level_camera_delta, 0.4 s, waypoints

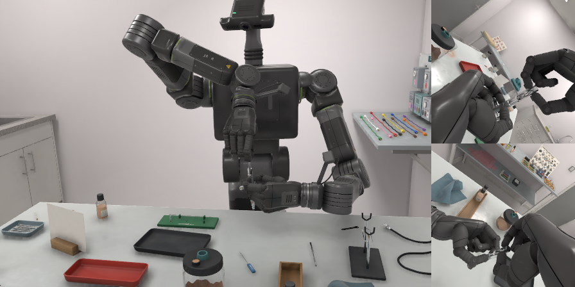R 70 283 933, 2 100 -7, -22 -6 -97, 2, tips 18 33 106, 19 57 107, 7 43 74, -10 40 66, -22 39 59. L 65 329 940, -71 -11 70, 71 -2 71, 0, tips 18 -35 106, 19 -55 108, 7 -45 63, -10 -43 56, -22 -42 51. Base. Camera 502, -1 24 97, 100 4 0

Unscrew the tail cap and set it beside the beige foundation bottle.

R500499499497431500498t501510496i502491496m500500495r500500495l502501495 L499500500500500500500t502481490i505521481m500500500r500501501l501500500
